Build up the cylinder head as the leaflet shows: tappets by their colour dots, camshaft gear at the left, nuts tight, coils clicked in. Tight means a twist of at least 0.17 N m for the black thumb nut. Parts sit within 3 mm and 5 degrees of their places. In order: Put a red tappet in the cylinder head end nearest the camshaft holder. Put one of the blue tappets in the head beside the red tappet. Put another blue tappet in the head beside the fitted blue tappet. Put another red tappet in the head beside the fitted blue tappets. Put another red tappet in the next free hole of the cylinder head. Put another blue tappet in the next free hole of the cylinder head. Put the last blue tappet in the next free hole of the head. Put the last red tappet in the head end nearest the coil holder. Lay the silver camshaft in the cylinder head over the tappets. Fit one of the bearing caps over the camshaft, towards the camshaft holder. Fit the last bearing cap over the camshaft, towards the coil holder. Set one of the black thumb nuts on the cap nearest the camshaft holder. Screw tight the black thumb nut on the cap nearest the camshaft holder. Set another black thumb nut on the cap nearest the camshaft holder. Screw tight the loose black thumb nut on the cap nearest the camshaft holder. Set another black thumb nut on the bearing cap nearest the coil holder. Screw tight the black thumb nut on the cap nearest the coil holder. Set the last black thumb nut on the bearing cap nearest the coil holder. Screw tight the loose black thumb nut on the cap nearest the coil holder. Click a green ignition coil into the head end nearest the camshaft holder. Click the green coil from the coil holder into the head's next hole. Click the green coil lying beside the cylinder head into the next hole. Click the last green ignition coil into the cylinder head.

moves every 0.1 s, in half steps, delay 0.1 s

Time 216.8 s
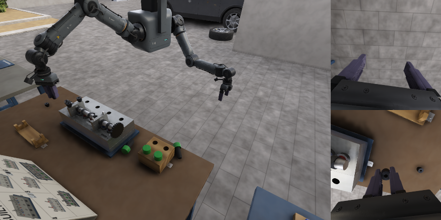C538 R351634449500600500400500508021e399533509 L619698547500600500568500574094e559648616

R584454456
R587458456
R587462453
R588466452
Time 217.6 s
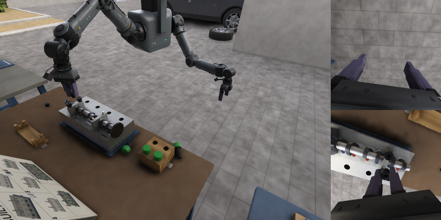C538 R391619428500600500400500508021e418526506 L619698547500600500568500574094e559648616

R592502450
R593504451498498499500
R593504451
R588506454
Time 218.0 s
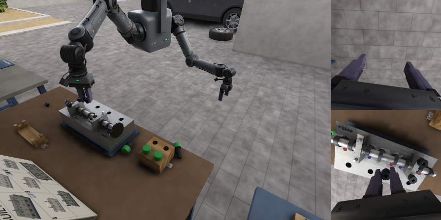C538 R411619417500600500400500507021e426529501 L619698547500600500568500574094e559648616

R580506458500500500500
R560512468
R537516478
R517512491
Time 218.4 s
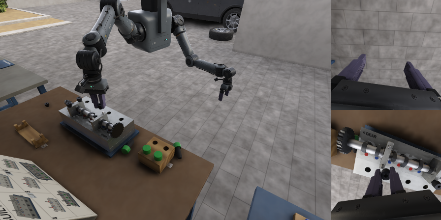C538 R427622409500600500400500507021e434536495 L619698547500600500568500574094e559648616

hold
hold
hold
R498506499
R498514499
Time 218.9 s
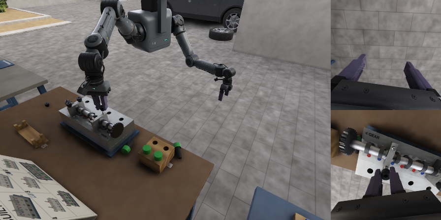C538 R428623409500600500400500507021e434537494 L619698547500600500568500574094e559648616

R500520500
R500520500
R500512500
hold
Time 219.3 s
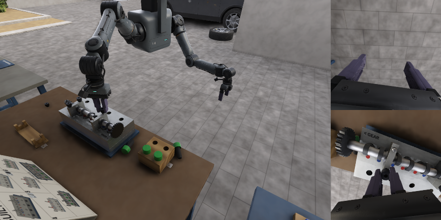C538 R428626408500600500400500507021e434539493 L619698547500600500568500574094e559648616

hold
R500502500500546500500
R500502500500590500500
R500502500500606500500
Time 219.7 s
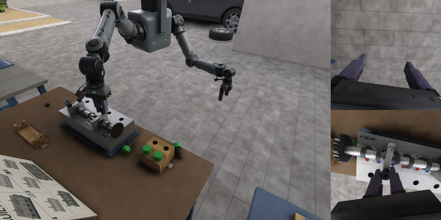C538 R428626408500600500405500530021e434539493 L619698547500600500568500574094e559648616

R500502500500608500500
R500502500500608500500
R500502500500608500500
R501502498500608500500
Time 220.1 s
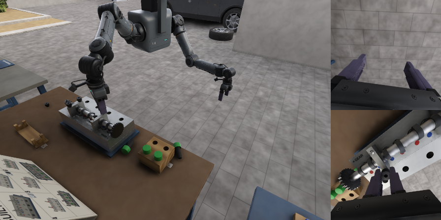C538 R428626408500600500456500590021e431541492 L619698547500600500568500574094e559648616

R501502498500608500500
R501502498500610500500e495514494
R501502498500610500500
R501502498500608500500
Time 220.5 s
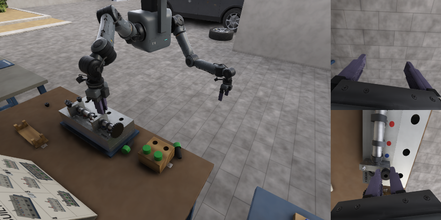C538 R428627409500600500537500593021e430544490 L619698547500600500568500574094e559648616

R501502498500608500500
R501502498500608500500
R501502498500608500500
R501504498500608500500
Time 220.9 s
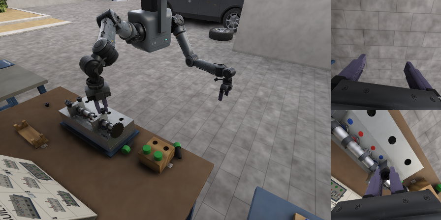C538 R428627409500600500593500537021e430549488 L619698547500600500568500574094e559648616

R501504498500608500500e502518494
R501504498500608500500
R501504498500608500510e501512496
R501504498498608499509
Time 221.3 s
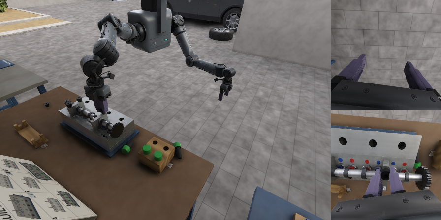C538 R428627409500600500590500457021e431553486 L619698547500600500568500574094e559648616

R501504498500600500500
R500504500500564500500 L500500500
hold
hold
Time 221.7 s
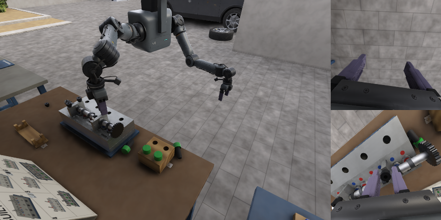C538 R428627409500600500552500414030e432557485 L619698547500600500568500574094e559648616

hold
R501498498500500500500
hold
R500500500
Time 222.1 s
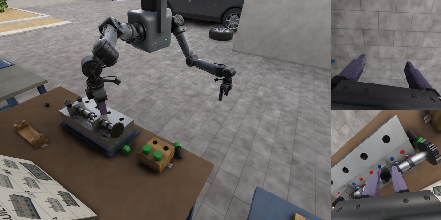C538 R428627408500600500552500414030e432557485 L619698547500600500568500574094e559648616

hold
hold
R500500500500456500500
R501500498500410500500
R500500500500394500500
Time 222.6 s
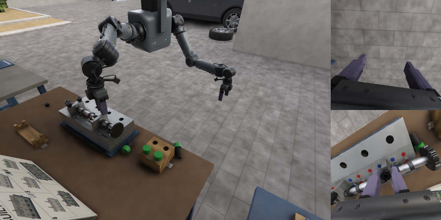C538 R428627408500600500570500429030e431556485 L619698547500600500568500574094e559648616

R500500500500394500500
R500500500500394500500
R500500500500394500500
R500498500500396500500
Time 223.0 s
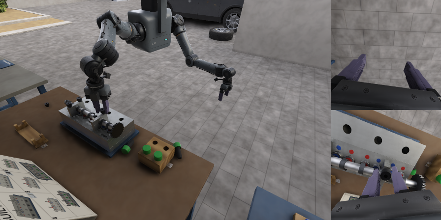C538 R428627408500600500600500502030e430550487 L619698547500600500568500574094e559648616

R500498500500396500500
R500500500500394500500
R500500500500394500500
R500500500500396500500
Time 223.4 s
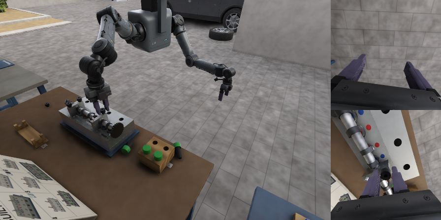C538 R428627408500600500567500574030e430545490 L619698547500600500568500574094e559648616

R500500500498396499500
R500500500498394499500
R498500499500394500500
R501500498499396502500
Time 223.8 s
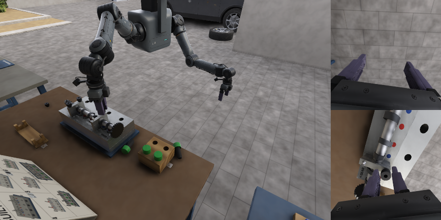C538 R428627409500600500492500600030e431541492 L619698547500600500568500574094e559648616

R500500500500396500500
R500500500500394500500
R500500500500394500500
R500500500500396500500
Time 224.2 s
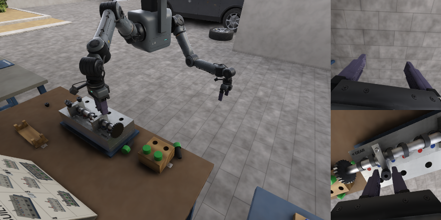C538 R428627408500600500422500563030e433539492 L619698547500600500568500574094e559648616

R500500500500396500500
R500500500500394500500
R500500500500394500500e516508495
R500500500500396500500
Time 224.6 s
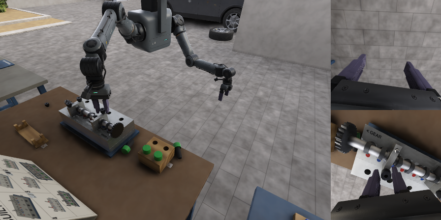C538 R428627408500600500401500487030e436539492 L619698547500600500568500574094e559648616

R500500500500396500500
R501500498501396498500
R500500500501394498500
R499500502500394500500
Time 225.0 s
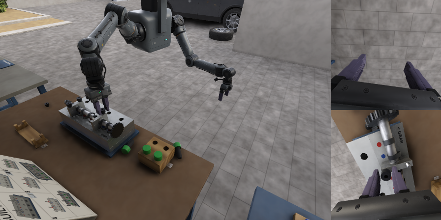C538 R428627408500600500441500419030e439542491 L619698547500600500568500574094e559648616

R500500500500396500500
R501500498500396500500
R500500500501396498500
R500500500501394498500
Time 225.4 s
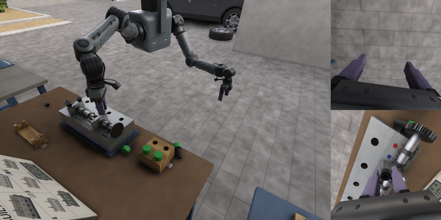C538 R428627408500600499518500402030e440546489 L619698547500600500568500574094e559648616

R499502502500394500500e494536485
R502502501500396500500e494530488
R502500501502404501500e492514494
R500500500500440500500
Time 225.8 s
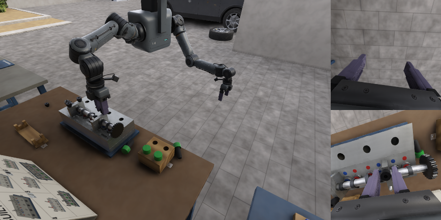C538 R428627408500600500583500444030e439552486 L619698547500600500568500574094e559648616

hold
R500500500500498500500
R500498500500500500482
R500500500
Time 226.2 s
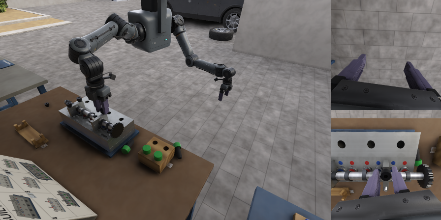C538 R428627408500600500592500460030e439553486 L619698547500600500568500574094e559648616

hold
hold
hold
hold
R500500500500508500500
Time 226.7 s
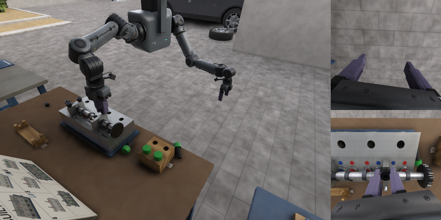C538 R428627409500600500592500460023e439553486 L619698547500600500568500574094e559648616

R501500498500546500500
R501500498500586500500
R500500500500602500500
R500500500500606500500
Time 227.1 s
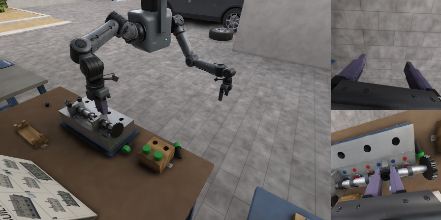C538 R428627408500600500573500432023e439550487 L619698547500600500568500574094e559648616

R500500500500606500500
R500500500500604500500
R500500500498604499500
R500500500498606499500
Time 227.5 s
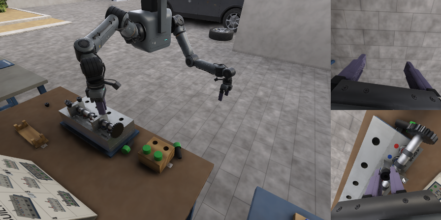C538 R428627408500600500501500400023e440545489 L619698547500600500568500574094e559648616

R500500500500606500500
R500500500500606500500
R500500500498606499500
R500500500500604500500
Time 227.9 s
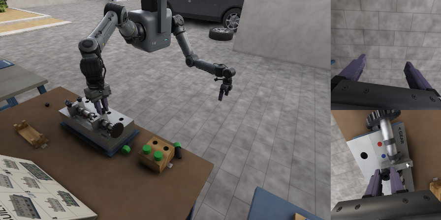C538 R428627408500600500428500431023e438541491 L619698547500600500568500574094e559648616

R500500500500604500500
R500500500498606499500
R500500500500606500500
R500500500500604500500
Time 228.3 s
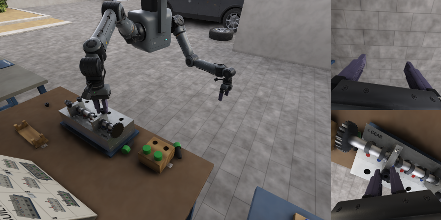C538 R428627408500600500400500505023e435539493 L619698547500600500568500574094e559648616

R500500500500604500500
R500500500500606500500
R500500500500606500500
R500500500500606500500
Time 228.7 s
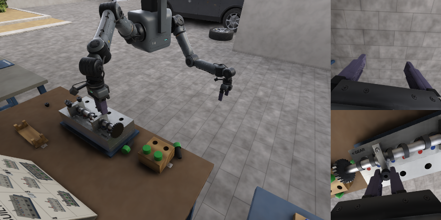C538 R428627408500600500435500576023e432540492 L619698547500600500568500574094e559648616

R501500498500604500500
R501500498500604500500
R501500498500606500500
R501500498500606500500
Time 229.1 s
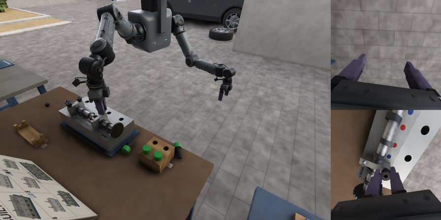C538 R428627409500600500510500600023e430543491 L619698547500600500568500574094e559648616

R501500498499604502500e496512495
R501500498500604500500
R501500498500606500500
R501500498499606502500
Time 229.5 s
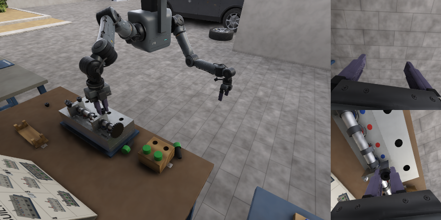C538 R428627409500600500579500562023e429547489 L619698547500600500568500574094e559648616

R501500498500604500500
R501500498500604500500
R501500498499606502500
R501500498500606500510e500512497
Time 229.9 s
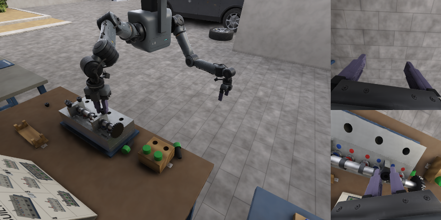C538 R428627409500600500599500485023e430552487 L619698547500600500568500574094e559648616

R501500498500604500507
R501500498499598502500
R501500498500562500500
R501500498500520500500
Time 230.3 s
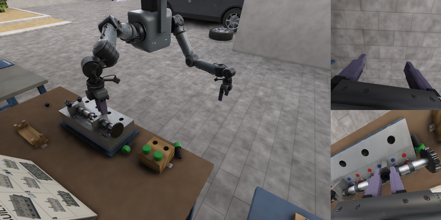C538 R428627409500600500559500419023e431556485 L619698547500600500568500574094e559648616

hold
hold
hold
hold
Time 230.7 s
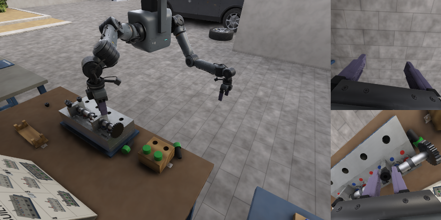C538 R428627408500600500552500414030e432557485 L619698547500600500568500574094e559648616

R500500500500456500500
R500500500500410500500
R499500502500396500500
R499500502500394500500
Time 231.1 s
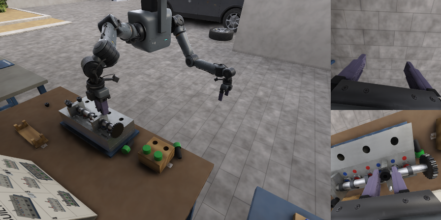C538 R428627408500600500583500444030e431554486 L619698547500600500568500574094e559648616

R500500500500394500500
R500500500500394500500
R500498500500394500500
R500498500500396500500
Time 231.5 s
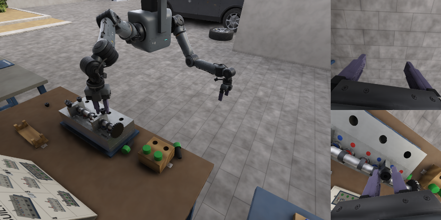C538 R428627409500600500597500523030e429549488 L619698547500600500568500574094e559648616

R500500500500396500500
R500500500500394500500
R500500500500394500500
R500500500500396500500
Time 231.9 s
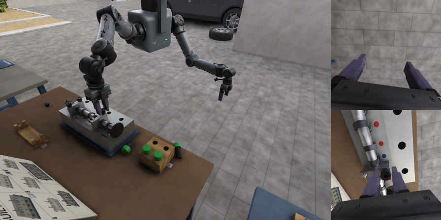C538 R428627409500600500551500586030e430544490 L619698547500600500568500574094e559648616

R500500500500396500500
R500500500500396500500
R501498498500394500500
R500500500500394500500
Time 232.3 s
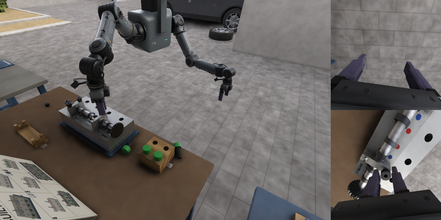C538 R428627409500600500473500596030e432541492 L619698547500600500568500574094e559648616

R500500500500396500500
R498500499498396499500
R498500499500394500500
R500500500500394500500
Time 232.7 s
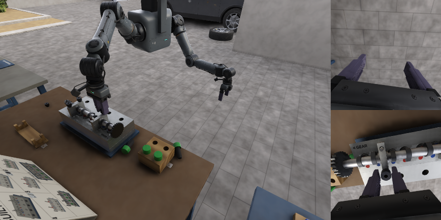C538 R428627408500600500411500546030e434539493 L619698547500600500568500574094e559648616

R501500498500396500500
R500500500500396500500
R500500500500396500500e515510494
R500500500501394498500
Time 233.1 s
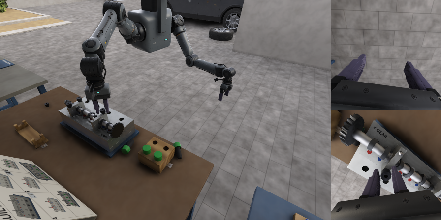C538 R428627408499600500405499468030e437539492 L619698547500600500568500574094e559648616

R502500501501394498500
R500500500500396500500
R500500500500396500500
R500500500500396500500
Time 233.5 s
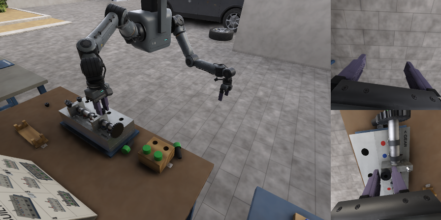C538 R428627408499600500458500409030e439543490 L619698547500600500568500574094e559648616

R500500500500394500500
R500500500501394498500
R500502500503396500500
R500502500500396500500
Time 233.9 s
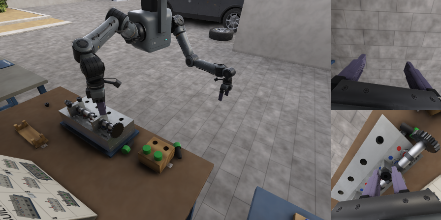C538 R428627408500600500537500407030e440547488 L619698547500600500568500574094e559648616

R502500501500394500500
R502500501500402500500e493520492
R500500500500440500500
hold
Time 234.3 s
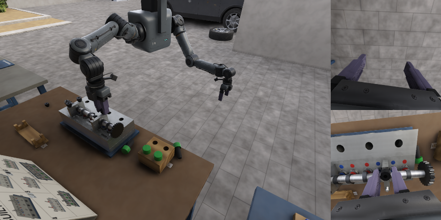C538 R428627408500600500590500457030e439553486 L619698547500600500568500574094e559648616

hold
R500500500500500500482
hold
hold
hold
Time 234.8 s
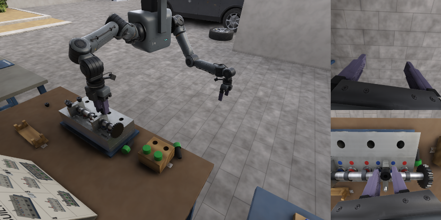C538 R428627408500600499592500460030e439553486 L619698547500600500568500574094e559648616

hold
hold
R500500500500508500500
R500500500500546500500
